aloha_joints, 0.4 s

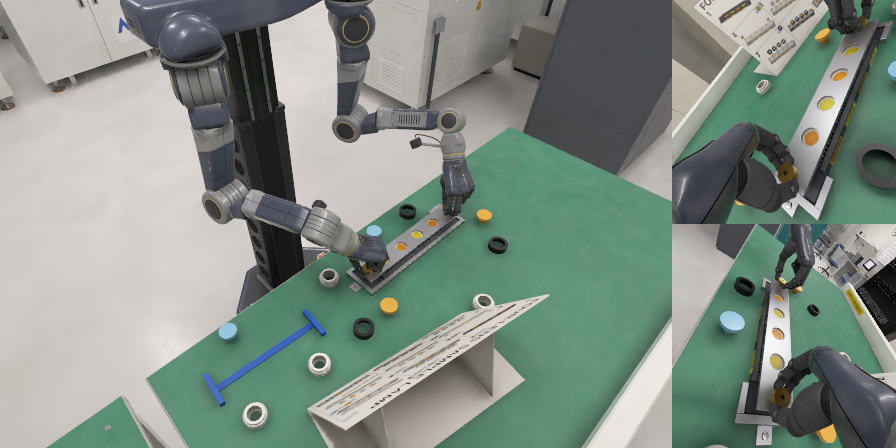R joints 26 11 -39 92 38 -79 -56, 421 -57 48, 0 1 -100, 36 93 0, 17, tips 16 30 124, 24 61 125, 7 64 125, -10 42 56, -22 42 51. L joints 59 3 -35 98 33 -81 -58, 422 259 48, 0 1 -100, -83 56 0, 18, tips 16 -31 124, 24 -63 125, 6 -63 125, -10 -43 56, -22 -42 51. Torso joints 659. Base. Camera 891 -544 906, -53 45 -72, 67 75 -3
[1.028, 0.054, -0.605, 1.719, 0.569, -1.409, -1.013, 0.18, 0.016, -0.031, 0.124, 0.024, -0.063, 0.125, 0.006, -0.063, 0.125, -0.010, -0.043, 0.056, -0.022, -0.042, 0.051, 0.457, 0.188, -0.676, 1.605, 0.656, -1.379, -0.977, 0.18, 0.016, 0.030, 0.124, 0.024, 0.061, 0.125, 0.007, 0.064, 0.125, -0.010, 0.042, 0.056, -0.022, 0.042, 0.051, 0.659, 0.000, 0.000, 0.000]

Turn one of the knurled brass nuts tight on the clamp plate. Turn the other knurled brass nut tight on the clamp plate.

[0.978, 0.407, -0.741, 1.398, 0.922, -1.705, -1.536, 0.03, 0.016, -0.052, 0.116, 0.022, -0.055, 0.122, 0.006, -0.053, 0.121, -0.011, -0.043, 0.056, -0.022, -0.042, 0.051, 0.378, -0.042, -0.706, 1.791, 0.047, -1.115, -0.122, 0.02, 0.017, 0.051, 0.117, 0.022, 0.051, 0.121, 0.005, 0.052, 0.120, -0.011, 0.043, 0.056, -0.021, 0.041, 0.052, 0.659, 0.000, 0.000, 0.000]
